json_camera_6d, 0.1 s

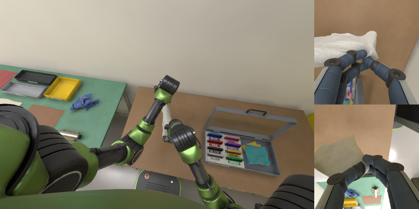R 52 167 679, -24 47 85, -20 83 -52, 0, tips 0 -5 146, 12 1 146, -12 6 148. L 66 -29 809, 0 53 85, 16 -84 52, 0, tips 0 1 144, 12 -8 146, -12 0 145. Base. Camera 1825, 0 -53 -85
{"right": {"position": [0.052, 0.167, 0.679], "rotation": [0.951, 0.291, 0.102, -0.198, 0.831, -0.520], "gripper": 0.000, "thumb": [0.000, -0.005, 0.146], "index": [0.012, 0.001, 0.146], "middle": [-0.012, 0.006, 0.148]}, "left": {"position": [0.066, -0.029, 0.809], "rotation": [-0.988, -0.135, 0.080, 0.157, -0.839, 0.521], "gripper": 0.000, "thumb": [0.000, 0.001, 0.144], "index": [0.012, -0.008, 0.146], "middle": [-0.012, 0.000, 0.145]}, "base": [0.000, 0.000, 0.000]}

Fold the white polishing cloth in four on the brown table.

{"right": {"position": [0.060, 0.170, 0.679], "rotation": [0.957, 0.279, 0.079, -0.198, 0.829, -0.523], "gripper": 0.000, "thumb": [0.000, 0.027, 0.125], "index": [0.012, -0.019, 0.134], "middle": [-0.012, -0.021, 0.133]}, "left": {"position": [0.039, -0.022, 0.816], "rotation": [-0.987, -0.136, 0.080, 0.158, -0.839, 0.521], "gripper": 0.000, "thumb": [0.000, -0.023, 0.126], "index": [0.012, 0.015, 0.134], "middle": [-0.012, 0.018, 0.133]}, "base": [0.000, 0.000, 0.000]}
